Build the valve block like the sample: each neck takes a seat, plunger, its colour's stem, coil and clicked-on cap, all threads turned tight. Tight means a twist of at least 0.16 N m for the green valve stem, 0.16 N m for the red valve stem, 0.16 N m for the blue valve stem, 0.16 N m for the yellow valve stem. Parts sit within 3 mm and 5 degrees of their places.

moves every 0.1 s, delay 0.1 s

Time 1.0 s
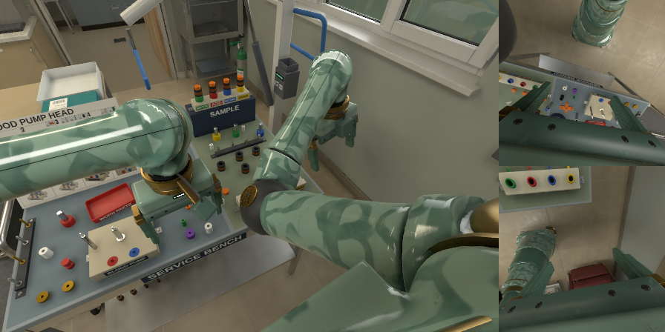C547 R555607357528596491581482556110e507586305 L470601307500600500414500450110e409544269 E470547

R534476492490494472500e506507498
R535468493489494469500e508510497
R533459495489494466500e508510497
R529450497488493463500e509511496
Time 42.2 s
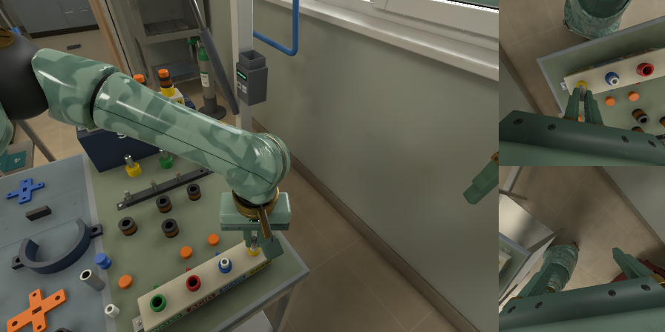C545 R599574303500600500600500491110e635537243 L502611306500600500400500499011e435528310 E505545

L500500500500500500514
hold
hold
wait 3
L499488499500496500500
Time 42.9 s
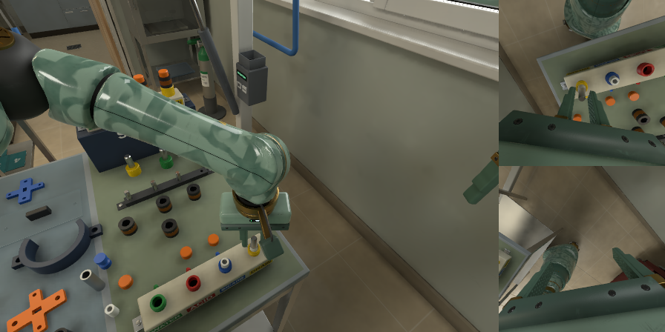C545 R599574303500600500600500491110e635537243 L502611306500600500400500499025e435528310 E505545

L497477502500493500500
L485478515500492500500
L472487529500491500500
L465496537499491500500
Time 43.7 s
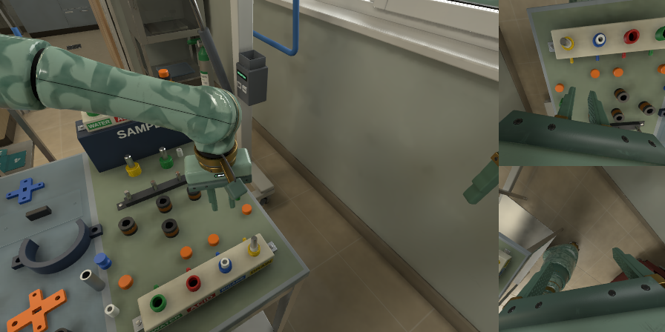C545 R599574303500600500600500491110e635537243 L484604325501600499402500478025e418524306 E505545

L464506539501492500500
L464506538500492500500
L464507538500491500500
L465508538501491500500
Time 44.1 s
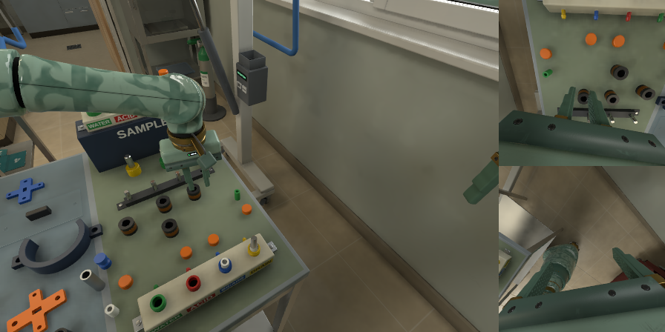C545 R599574303500600500600500491110e635537243 L468607341500600499406500466025e411529305 E505545

L466510536501492500500
L472511530501492500500
L478513524501492501500
L488512514501494501500
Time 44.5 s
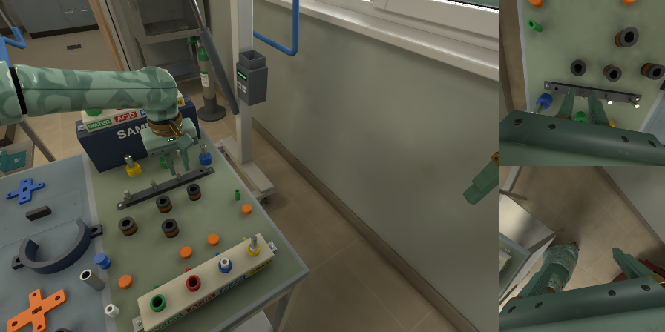C545 R599574303500600500600500491110e635537243 L453612356500600499411500454025e409534304 E505545

L496510506
L500506501501499500500
L500502500
hold
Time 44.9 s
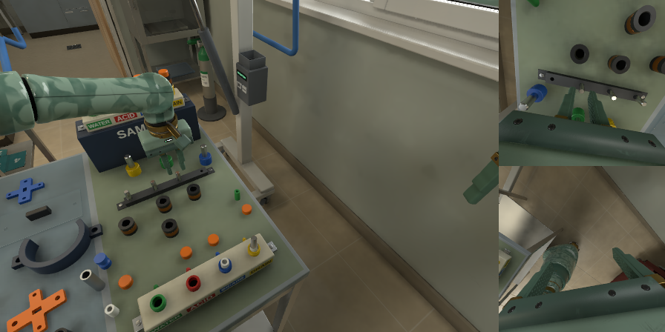C545 R599574303500600500600500491110e635537243 L450617360500600500414499449025e410538305 E505545

hold
hold
L500507500
L500514500
L500515499
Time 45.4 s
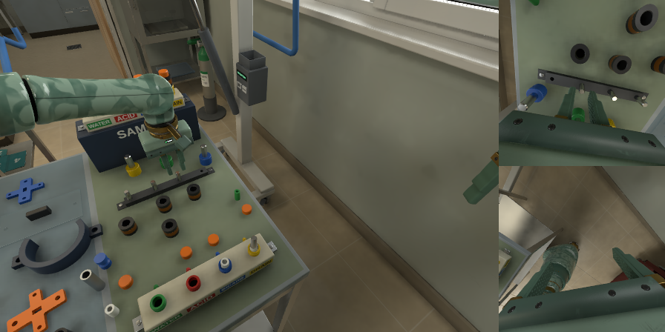C545 R599574303500600500600500491110e635537243 L450618360499600500414499449025e410538305 E505545

L500511500
hold
hold
hold
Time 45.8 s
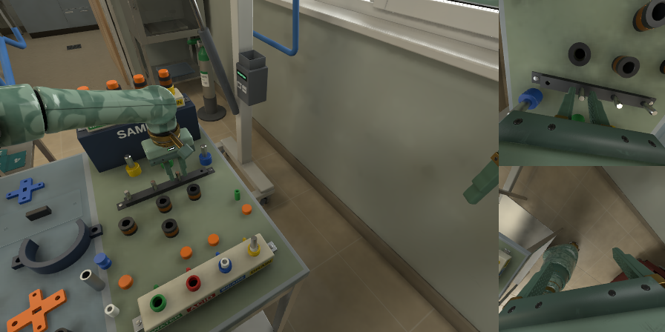C545 R599574303500600500600500491110e635537243 L450623360499600500414499449025e411541306 E505545

L500500499500500500476
hold
hold
hold
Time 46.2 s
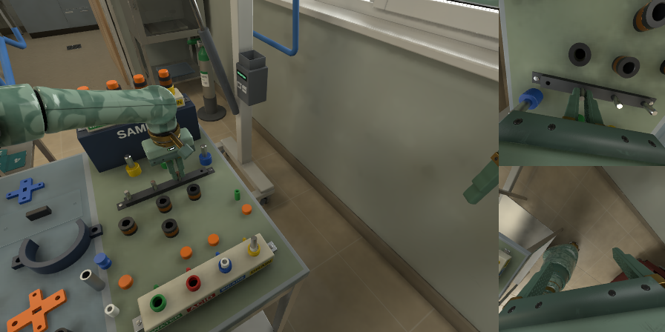C545 R599574303500600500600500491110e635537243 L450623360499600500414499449011e411541306 E505545

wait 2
L500487499
L500473498500501500500
L505462489500505500500
L511459479500508500500
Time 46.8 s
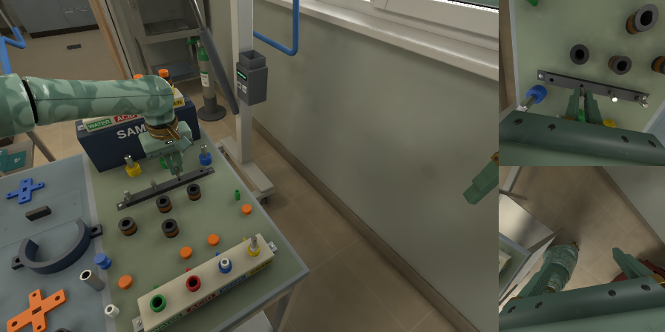C545 R599574303500600500600500491110e635537243 L450615360500600500413500450011e410538305 E505545

L519467468499510500500
L524478459499511500500
L527489453499511500500
L528495451499510500500
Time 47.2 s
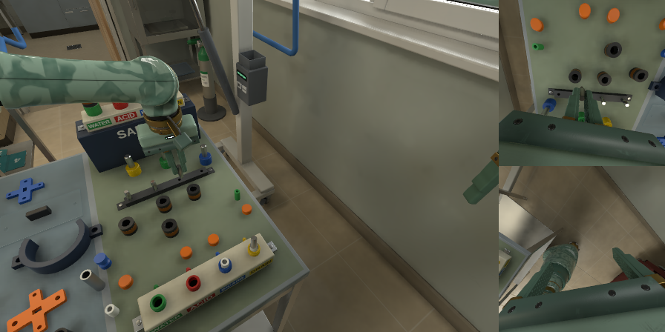C545 R599574303500600500600500491110e635537243 L459603345500600501407500464011e405529302 E505545

L528499451499510500500e504490500
L528500452499511500500e508490502
L528500452499511500500
L528500452499510500500
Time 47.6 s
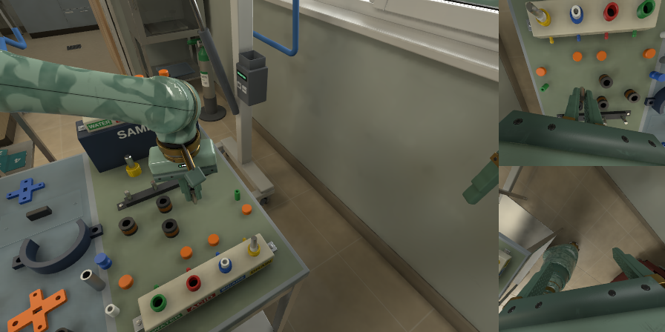C545 R599574303500600500600500491110e635537243 L471602325500600500402500479011e406525302 E505545

L528500452499510500500
L528502453499511500500
L524504459500511500500
L519507467500510500500
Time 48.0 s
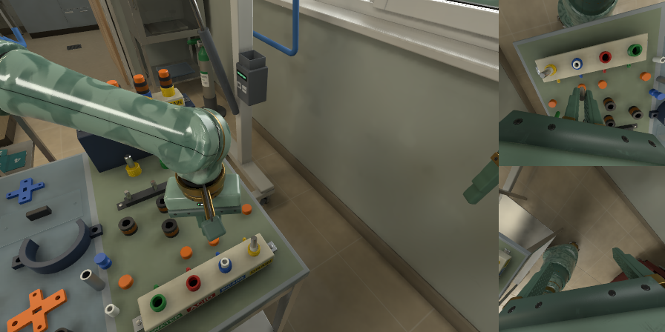C545 R599574303500600500600500491110e635537243 L483603306500600500400500495011e415522305 E505545

L511509481499510499500
L505510491499510499500
L501506497
L500502499500502500500
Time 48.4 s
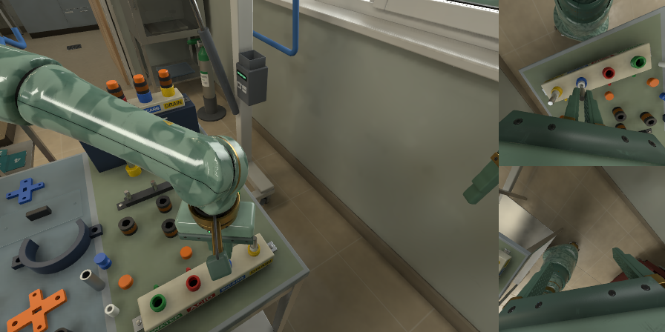C545 R599574303500600500600500492110e635537243 L488606298500600500400500509011e421524307 E505545

hold
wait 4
L500501500
L500504500
L500507499
